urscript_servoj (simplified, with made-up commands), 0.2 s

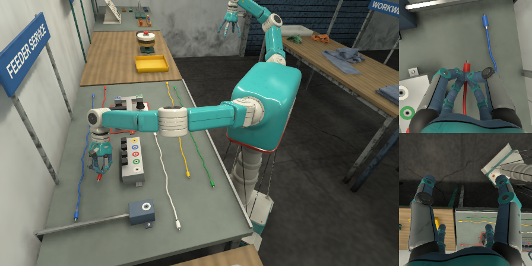R joints 122 88 -84 87 -63 116 120, 400 -422 349, 0 0 -100, 0 100 0, 126, tips 0 -73 123, 72 0 123, 0 72 123, -72 0 123. L joints 89 85 -103 67 -92 84 76, 442 681 78, -17 40 -90, 26 90 35, 1, tips 0 5 116, 5 0 116, 0 -9 120, -12 0 121. Torso joints 384. Base. Camera -127 1046 782, 32 -70 -63, -88 -47 7
right: servoj([2.1236, 1.5316, -1.4742, 1.5242, -1.0998, 2.0221, 2.0891])
right: rq_move(0)
right: set_thumb([0.000, -0.073, 0.123])
right: set_index([0.072, 0.000, 0.123])
right: set_middle([0.000, 0.072, 0.123])
right: set_ring([-0.072, 0.000, 0.123])
left: servoj([1.5461, 1.4819, -1.7913, 1.1748, -1.6008, 1.4652, 1.3317])
left: rq_move(253)
left: set_thumb([0.000, 0.005, 0.116])
left: set_index([0.005, 0.000, 0.116])
left: set_middle([0.000, -0.009, 0.120])
left: set_ring([-0.012, 0.000, 0.121])
set_torso([0.384])
set_base([0.000, 0.000, 0.0000])

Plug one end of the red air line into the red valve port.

left: servoj([1.5721, 1.5736, -1.7335, 1.2377, -1.5023, 1.4577, 1.3403])
left: rq_move(255)
left: set_thumb([0.000, -0.012, 0.102])
left: set_index([-0.022, 0.000, 0.092])
left: set_middle([0.000, 0.023, 0.087])
left: set_ring([0.024, 0.000, 0.086])
set_base([0.000, 0.000, 0.0005])
